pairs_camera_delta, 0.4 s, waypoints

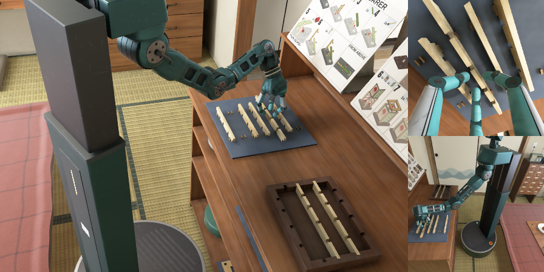R 255 -97 1568, -4 77 64, -72 -46 51, 31, tips 0 -23 153, 21 12 153, -21 12 153. Base. Camera 1724, 4 -77 -64

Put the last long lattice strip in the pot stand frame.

position x=+2 y=+8 z=+7 rotation rx=+0.1 ry=+0.1 rz=+0.0 grip=-16 thumb thumb_x=+0 thumb_y=+8 thumb_z=+0 index index_x=-8 index_y=-5 index_z=+0 middle middle_x=+8 middle_y=-5 middle_z=+0 | base forward=+0 left=+0 turn_left=+0.0
